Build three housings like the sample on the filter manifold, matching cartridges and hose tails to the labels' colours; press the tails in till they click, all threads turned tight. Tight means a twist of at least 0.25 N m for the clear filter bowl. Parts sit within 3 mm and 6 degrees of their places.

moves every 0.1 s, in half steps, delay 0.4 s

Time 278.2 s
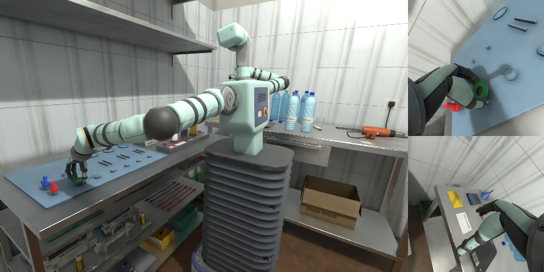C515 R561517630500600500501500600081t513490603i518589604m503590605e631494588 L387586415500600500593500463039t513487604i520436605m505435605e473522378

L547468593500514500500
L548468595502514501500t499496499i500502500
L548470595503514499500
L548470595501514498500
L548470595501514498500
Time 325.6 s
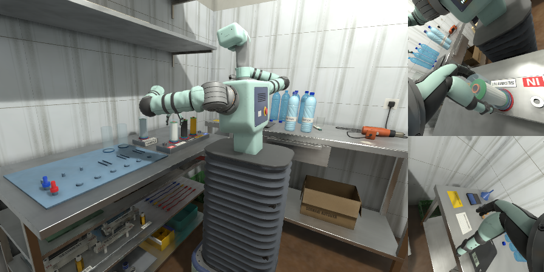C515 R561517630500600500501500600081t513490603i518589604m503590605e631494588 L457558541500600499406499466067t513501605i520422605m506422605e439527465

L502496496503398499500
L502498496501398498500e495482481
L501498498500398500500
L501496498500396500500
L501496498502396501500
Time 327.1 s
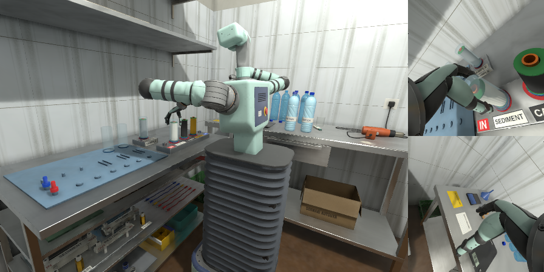C515 R561518630500600500501500600081t513490603i518589604m503590605e631493588 L456558541500600501597500477066t513500605i520422605m506422605e439505472

Lt500494500i500507500m500507500
Lt500489500i500511500m500512500
Lt500489500i500511500m500512500
Lt500490500i500499500m500499500
Lt500493500i500502500m500503499
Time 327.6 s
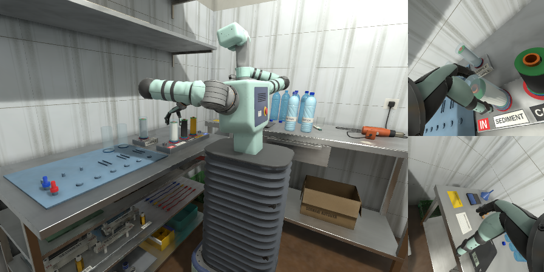C515 R561518630500600500501500600081t513490603i518589604m503590605e631494588 L456558541500600500597500476063t513499605i520423606m506424605e439505472

Lt500482499i499508500m499509498
Lt501474496i499515499m499516497
hold
L502498496500504500500t502473495i499515498m500515497
L502498496500512500500i498514498
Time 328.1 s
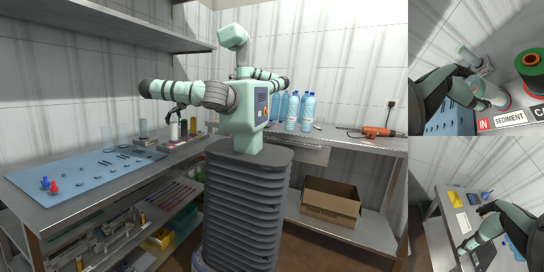C515 R561517630500600500501500600081t513490603i518589604m503590605e631494588 L456558541500600500597500476052t513492605i520428606m505428605e439505472

L502498496500542500500e487550464
L502498496500578500500
L500498496500596500500
L500498496500602500500
L501498498502604501500
L501498498503602499500
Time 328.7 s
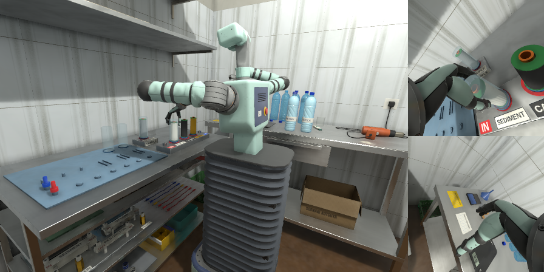C515 R561518630500600500501500600081t513490603i518589604m503590605e631494588 L457558541500600500589500455051t513492605i520429605m505428605e437515464

L499498497501602498500
L499498497500602500500e505524489
L498498499503600499500t499473495
L500498500501602498500
L500498500500602500500
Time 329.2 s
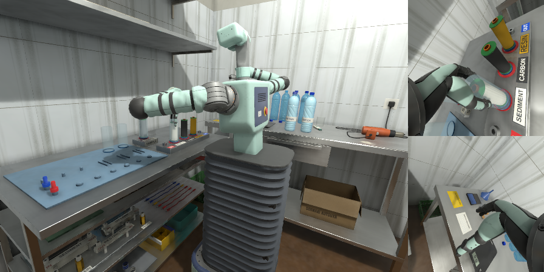C515 R561517630500600500501500600081t513490603i518589604m503590605e631494588 L457558541500600499514499401051t514492605i520429605m505429605e436525448

L500498500500602500500
L500498500501602498500
L500498500501602498500
L503498499500602500500t497473495
L503498499499600502500
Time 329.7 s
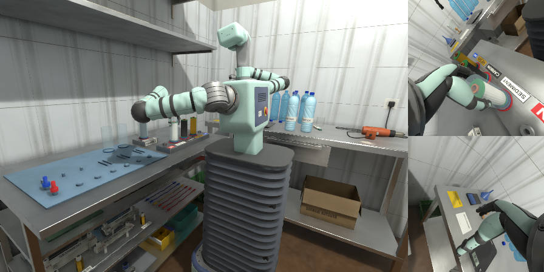C515 R561517630500600500501500600081t513490603i518589604m503590605e631493588 L456558540499600500427499432051t515493605i520430605m505429605e438528457

L502498501499568502500
L502498501500526500500
L503498499500506500500
hold
L501498498500500500500
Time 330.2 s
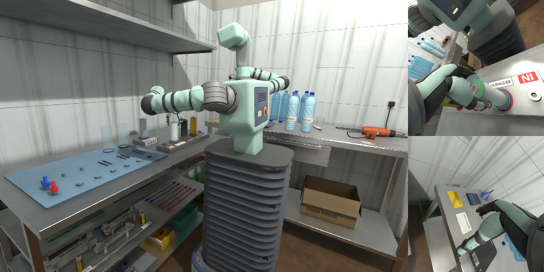C515 R561517630500600500501500600081t513490603i518589604m503590605e631493588 L456559540500600500401500517051t514493605i520430605m505429605e442521477

hold
hold
hold
Lt497474495i498513499m501513497
L502498501t498487499i499506500m501506499
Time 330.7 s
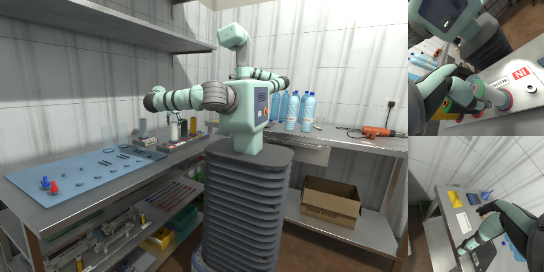C515 R561517630500600500501500600081t513490603i518589604m503590605e631493588 L456559540500600501403500523051t514493605i520430605m505429605e443521477

L504498502497502501500t501500500i500499500m499500500
Lt500501500m499499500
L502498501500498500500t500501500i500499500m499498500
L503498499500498500500t499501500i500498500m500498500
L502496496500494500500t499503500i500497500m500497500
L502496496500462500500t498506500i500494500m500494500
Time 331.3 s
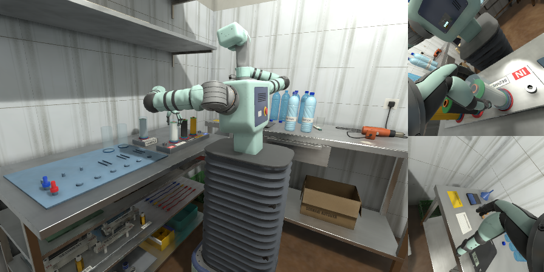C515 R561517630500600500501500600081t513490603i518589604m503590605e631493588 L456559541500600500403500523054t515494605i521428605m505428605e443521478

L500498496500428500500i499495500m501495500
L500498496500412500500t499503500
L500496496500410500500t499500500
L499496497500410500500t500499500
L501498498501410498500
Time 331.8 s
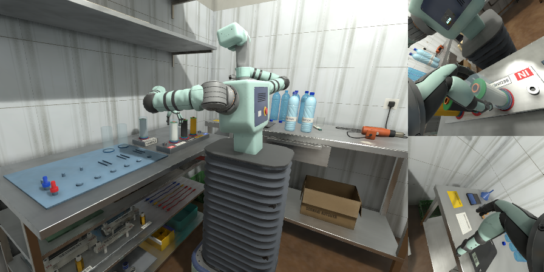C515 R561518630500600500501500600081t513490603i518589604m503590605e631493588 L457559541500600500400500503064t514499605i521423605m505423605e441524471

L501498498503410499500
L501496498502410501500
L502496496500410500500e495488463
L502496496501410498500
L501498498501410498500
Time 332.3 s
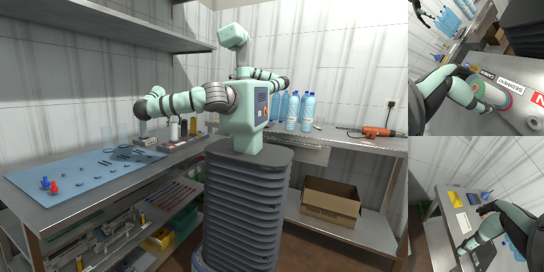C515 R561517630500600500501500600081t513490603i518589604m503590605e631494588 L456559541500600499433499426066t513500605i520422605m506421605e437527452

L500496500502416501500
L500496500502448501500
hold
hold
L500496496500500500500
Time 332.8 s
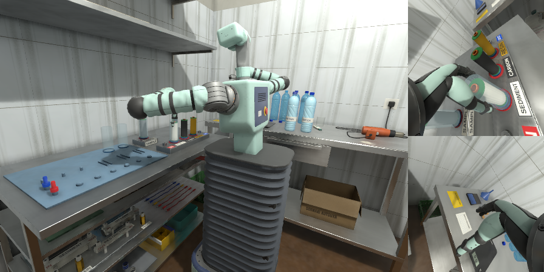C515 R561517630500600500501500600081t513490603i518589604m503590605e631493588 L457559541500600499511499401066t513500605i520421605m506421605e435521448

hold
Lt500498500i500503500m500503500
L501498498t500493500i500508500m500508500
Lt500489500i500512500m500512500
Lt500489500i500512500m500512500
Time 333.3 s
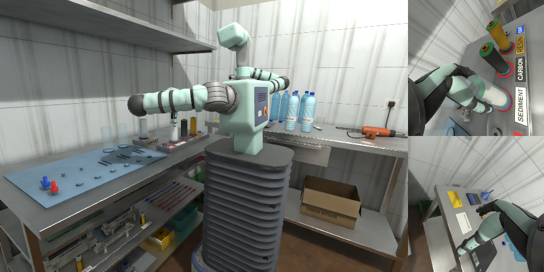C515 R561517630500600500501500600081t513490603i518589604m503590605e631493588 L456558541500600500526500403066t513500605i520421605m506421605e435521449

Lt500499500i500499500m500499500
Lt500488500i500503500m500503499
Lt501477498i499508500m499508498
Lt501472496i499512499m499512497
hold
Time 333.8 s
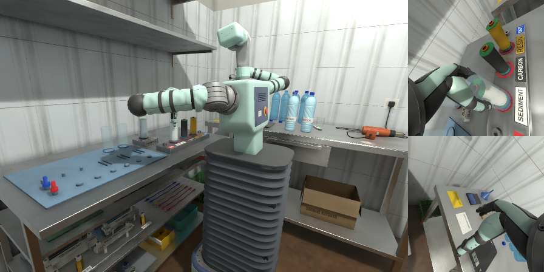C515 R561517630500600500501500600081t513490603i518589604m503590605e631493588 L456559541500600500526500403054t513496605i520429606m506429606e435521449

L501498498500504500500t502472495i499515498m500514497
L501498498500516500500
L501498498500550500500i499514498e502516490
L501498498500582500500
L501498498500596500500
L501498498502596501500e505520524
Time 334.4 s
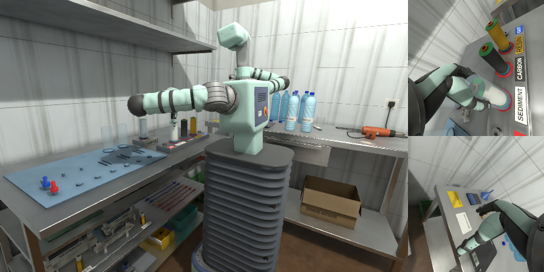C515 R561517630500600500501500600081t513490603i518589604m503590605e631493588 L456559541500600500521500402051t513493605i520430606m505430605e435521448

L501498498502578501500
L501498498500556500500
L501498498500544500500
L501498498500542500500
L502498496499542502500
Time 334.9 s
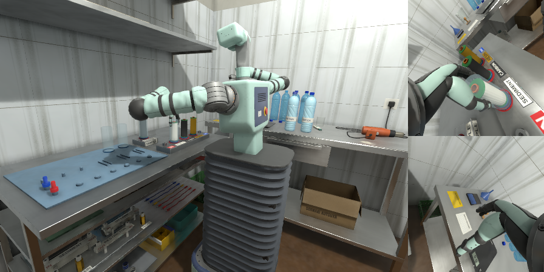C515 R561517630500600500501500600081t513490603i518589604m503590605e631494588 L456559541500600500445500417051t514493605i520430605m505430605e436526451

L502498496499542502500t496472495
L503498497500544500500
L502498495502542501500t492472495
L502498495502532501500t489472495m502511498
L502496496500496500500
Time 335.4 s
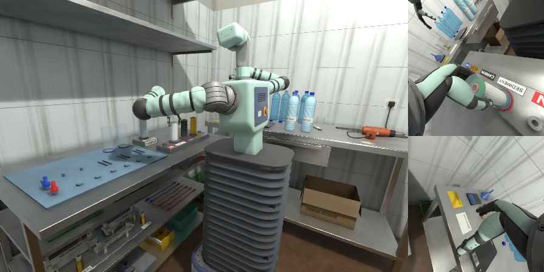C515 R561518630500600500501500600081t513490603i518589604m503590605e631494588 L456559541500600500417500445050t519493605i519429605m504431605e437526459

Lt485473494
Lt485472494
hold
Lt486473494m503512497
Lt490477496i500512499m502510497
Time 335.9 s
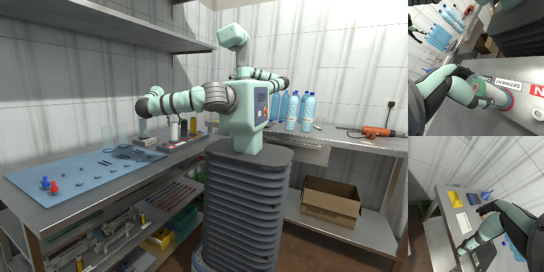C515 R561517630500600500501500600081t513490603i518589604m503590605e631494588 L456559541500600500411500455050t520493605i520430605m503431605e438526461

Lt495492500i500504500m501504500
Lt500501500i500499500m500499500
Li500499500
Lt499501500i500498500m500498500
Lt499501500i500498500m500498500
L502498496500502500500t499504500i500495500m500494500
Lt496510500i500490500m501489500
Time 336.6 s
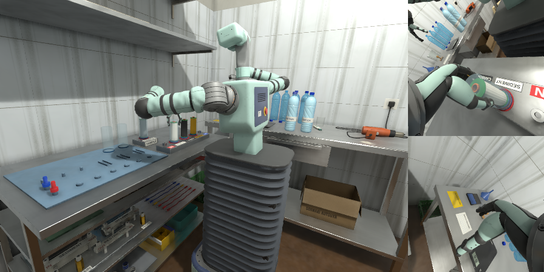C515 R561517630500600500501500600081t513490603i518589604m503590605e631494588 L456559541500600500411500455053t520495605i520428605m503430606e438525462

L501496498t495508500i500492500m502491500
L501478498500498500500t495504500i500496500
L499460497
L499448497t498499500
L498444495500498500500
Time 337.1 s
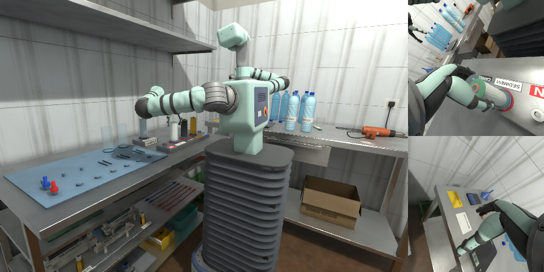C515 R561517630500600500501500600081t513490603i518589604m503590605e631494588 L456559541500600500410500457069t518502605i520420606m503422606e438525462

L485452489500492500500
L470468484500484500500
L452482479500476500500
L441492474500468500500
L436496472500464500500
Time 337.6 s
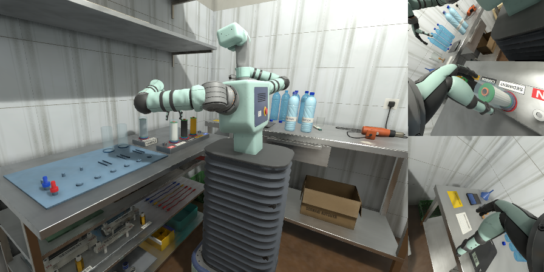C515 R561517630500600500501500600081t513490603i518589604m503590605e631494588 L456547541500600500411500455072t513503605i520418605m505419605e437518461

L433498473500464500500
L433502473500464500500
L434504471502464501500
L434502471501464503500
L434502471499464502500
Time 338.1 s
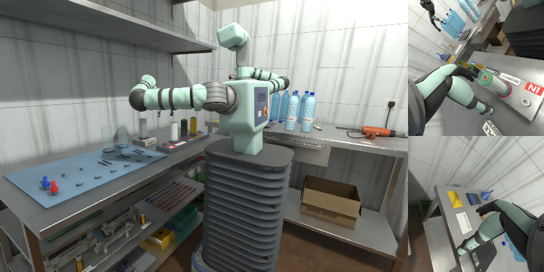C515 R561517630500600500501500600081t513490603i518589604m503590605e631494588 L441544535500600500426500432072t513503605i520418605m505419605e435516451

L433500473500464500500
L433500473500464500500
L434502471500464500500
L436502472499464502500
L436502472499464502500
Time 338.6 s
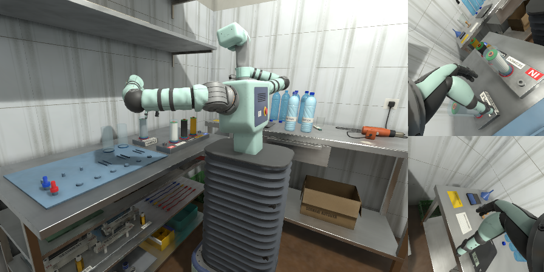C515 R561517630500600500501500600081t513490603i518589604m503590605e631494588 L422546528500600500454500411072t513503605i520418605m505419605e435516441

L435502474502466501500
L433500473502464501500
L434500471499464502500
L436502472499464502500
L435502474499464502500
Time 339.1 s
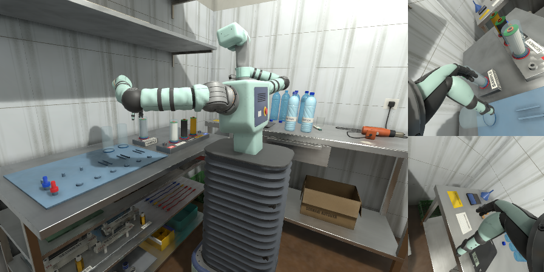C515 R561517630500600500501500600081t513490603i518589604m503590605e631494588 L404547521501600500486500401072t513503605i520418605m505419605e435515436

L435502474499464502500
L435502474499464502500
L441504476500468500500
L448508479502470501500
L462514483501478503500
